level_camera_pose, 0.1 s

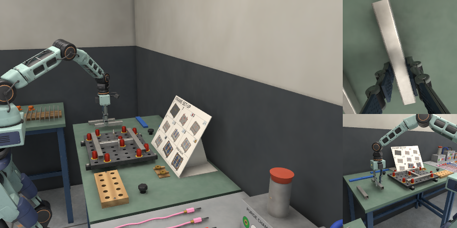R -415 605 1820, 0 100 0, 34 0 -94, 24. Base. Camera 1454, 0 29 96, 100 1 0
R396651705500600500534500406024 B500500500

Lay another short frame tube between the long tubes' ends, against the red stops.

R398644698500600500534500406000
